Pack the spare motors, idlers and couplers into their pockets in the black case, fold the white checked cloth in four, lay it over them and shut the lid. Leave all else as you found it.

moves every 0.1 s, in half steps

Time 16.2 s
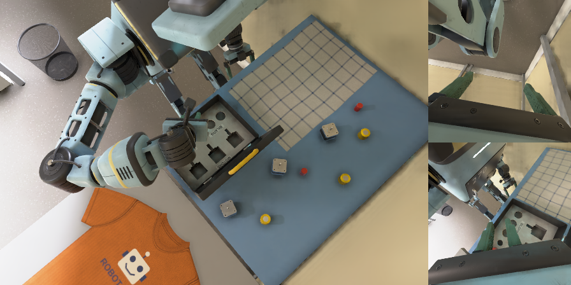C571 R468713343505572569600500493024e391693299 L508822439522583449586509551110e468732524

hold
hold
R500502500e499498501 L500502500e501500499
Re497494503 Le501498499
Re496488502 Le503496497
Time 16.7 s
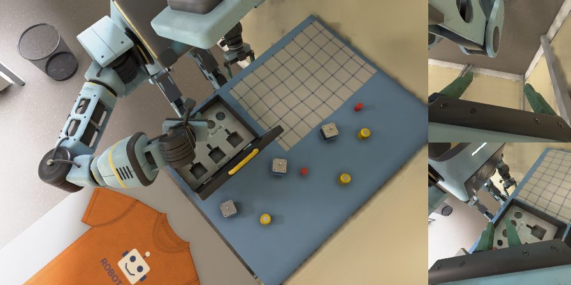C571 R468713343505572569600500493024e391692299 L509822439522583449586509551110e468732523

Re494484503 Le504492496
Re493478504 Le504490496
Re493476504 L499502501e504490493
Re496476504 Le504490493
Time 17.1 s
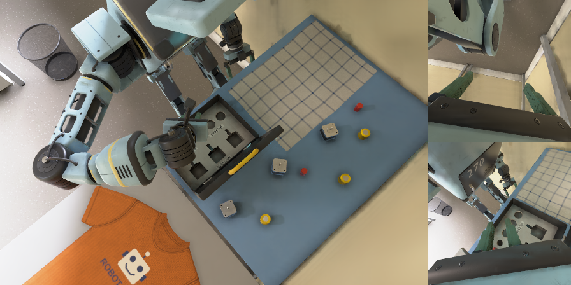C571 R468713343505572569600500493024e389688300 L508822439522583449586509551110e469730522

Re496474504 Le505488494
Re496476504 L500500500e505490494
Re496478504 Le505490494
R500500500e497482503 Le503490494
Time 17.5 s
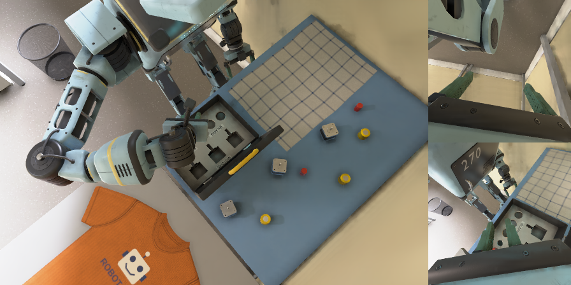C571 R468713343505572569600500493024e389683301 L508822439522583449586509551110e470728521

R501498499e497486503 L500498500
R500498500e499492501
hold
hold
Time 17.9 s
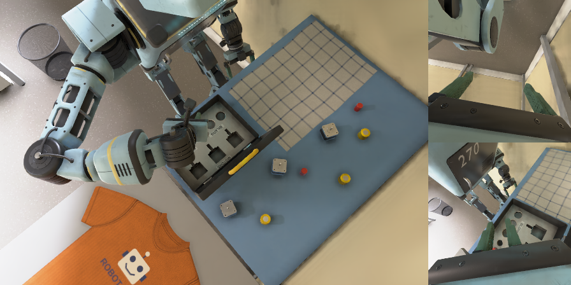C571 R468713343505572569600500492024e388681301 L508822439522583449586509551110e470727520

R500498500
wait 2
B499499498
B496495493
B492489485
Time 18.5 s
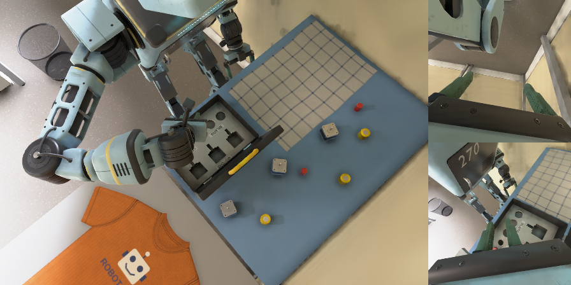C571 R467713343505572569600500492024e386681302 L508822439522583449586509551110e470727520

B487484476
B483479468
B479474461
B476470456
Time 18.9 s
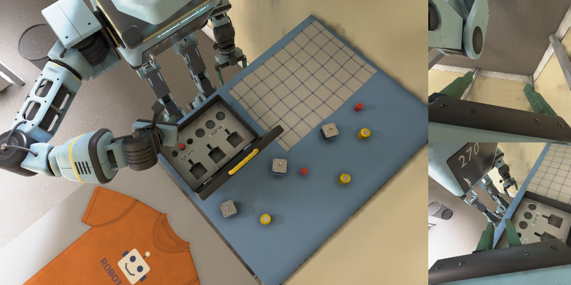C571 R450713342511572569599500484024e362681308 L498822434517583447590509543110e466727517

B474468453
B473467451
B473467449
B473468450
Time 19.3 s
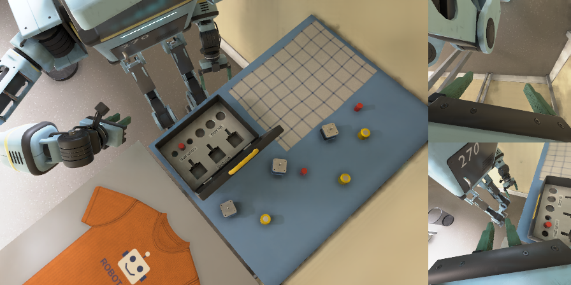C571 R413713343523572566595500468024e325681323 L476822426508583445596509528110e460727514

B474469452
B476471456
B479474461
B483478468
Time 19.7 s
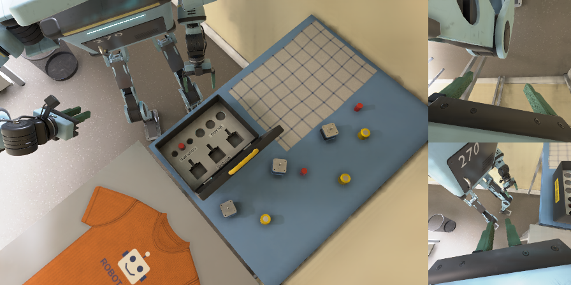C571 R386713349531572562590500456024e294681341 L460822423502583444598509516110e453727512

B487483475
B491489483
B495494491
hold
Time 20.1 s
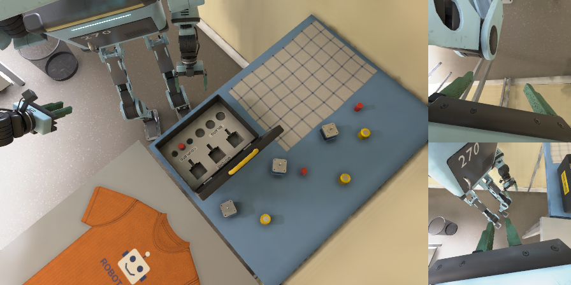C571 R372713353535572560586500450024e282681350 L450822422498583444599509509110e451727511

hold
hold
hold
hold
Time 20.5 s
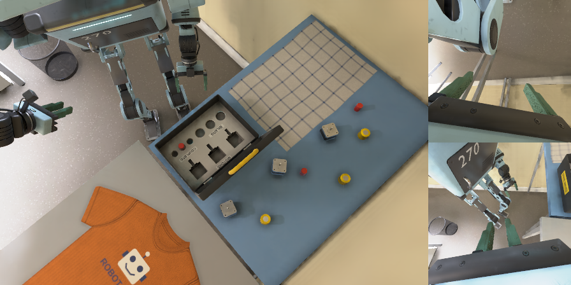C571 R372713353535572560587500450024e282681349 L450822422498583444599509509110e451727511

L493492493497506503500
L484480482493512507500
L472466468489522512500
L461452457486530517500
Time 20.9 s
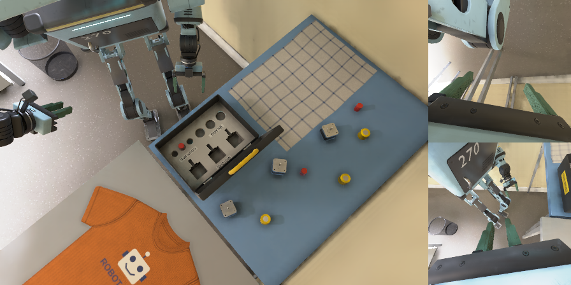C571 R372713353535572560587500450024e282681349 L447818418488580441599514499110e460728511

L453440450482536522500
L449432446481540523500
L449426446484542523500
L450422448485542524500
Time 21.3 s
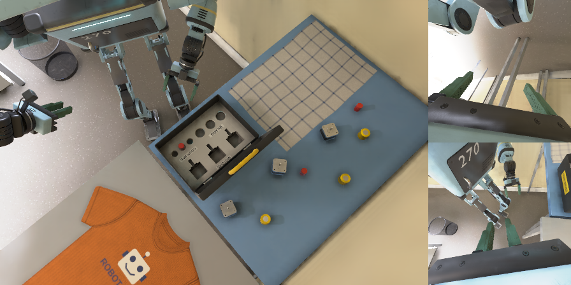C571 R372713353535572560587500450024e282681349 L436803407458567439591527468110e488732502

L450418448487542523500
L453416448488540522500
L459412447489540520500
L465406450491540519460e576502379
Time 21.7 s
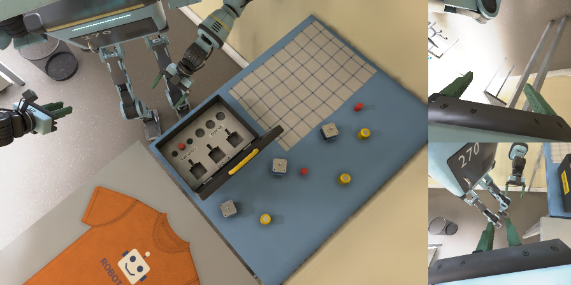C571 R372713353535572560587500450024e282681349 L425785395431553450571536440110e512735479

L470402450495540514460e556500385
L475398451497540511460e542500386
L483394454500538508460e534496389
L493390455504534507468
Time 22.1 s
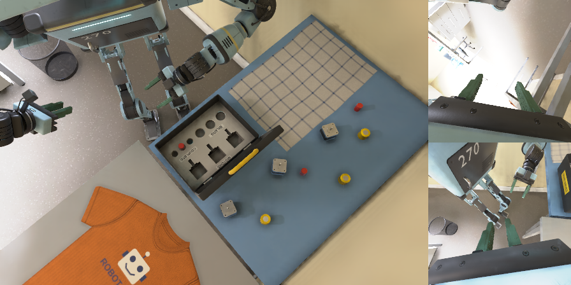C571 R372713353535572560587500450024e282681349 L421766387417546469550539423070e522735454

L507388457508532500500
L521388460511530494500
L539394465517524488500
L554400472518518484500
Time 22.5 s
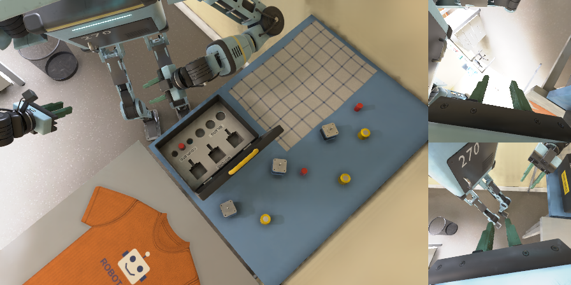C571 R372713353535572560587500450024e282681349 L424742378413550493532544416045e527729432

L571410477519514480500
L586420479519510477500
L598430480519504477500
L607442483518500475500
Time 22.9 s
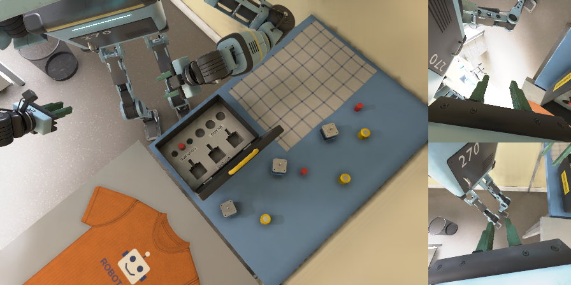C571 R372713353535572560587500450024e282681349 L444721373424565510533551421045e533715421

L617454484515496476500
L623464484513494477500
L628476481511492477500
L631486478508488480500
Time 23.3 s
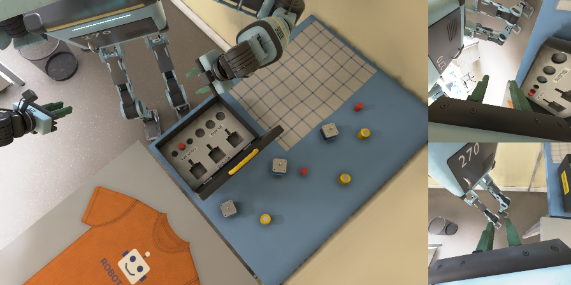C571 R372713353535572560587500450024e282681349 L471712369437576515545552428045e538703423

L634496475504486482500
L635504471500486483500e513470526
L633514464497484486500
L630522458494482489500
